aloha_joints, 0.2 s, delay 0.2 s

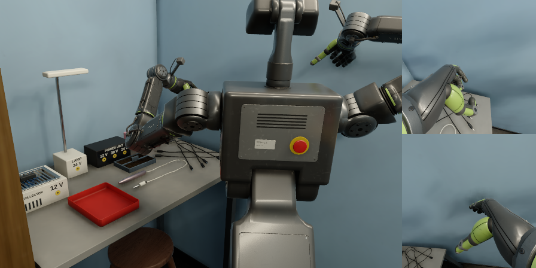R joints 28 131 31 141 -75 65 -49, 325 -208 497, 60 44 -67, 64 -77 7, 96, tips 15 -12 123, 21 106 124, 4 106 125, -13 107 122, -28 104 102. L joints 45 38 -6 94 79 -84 27, 538 222 290, -7 -70 -71, -98 17 -7, 27, tips 16 -17 108, 17 -74 108, 6 -44 74, -10 -40 66, -22 -39 60. Torso joints 425. Base. Camera -836 171 624, 94 3 -33, 4 -100 2
[0.779, 0.659, -0.104, 1.649, 1.371, -1.469, 0.473, 0.28, 0.016, -0.017, 0.108, 0.017, -0.074, 0.108, 0.006, -0.044, 0.074, -0.010, -0.040, 0.066, -0.022, -0.039, 0.060, 0.493, 2.289, 0.548, 2.456, -1.310, 1.138, -0.848, 1.00, 0.015, -0.012, 0.123, 0.021, 0.106, 0.124, 0.004, 0.106, 0.125, -0.013, 0.107, 0.122, -0.028, 0.104, 0.102, 0.425, 0.000, 0.000, 0.000]

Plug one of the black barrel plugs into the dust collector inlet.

[0.803, 0.561, -0.243, 1.387, 1.375, -1.459, 0.081, 0.11, 0.018, -0.033, 0.103, 0.019, -0.060, 0.103, 0.006, -0.044, 0.072, -0.010, -0.040, 0.064, -0.021, -0.039, 0.058, 0.493, 2.289, 0.548, 2.456, -1.310, 1.138, -0.848, 1.00, 0.015, -0.012, 0.123, 0.021, 0.106, 0.124, 0.004, 0.106, 0.125, -0.013, 0.107, 0.122, -0.028, 0.104, 0.102, 0.425, 0.000, 0.000, 0.000]
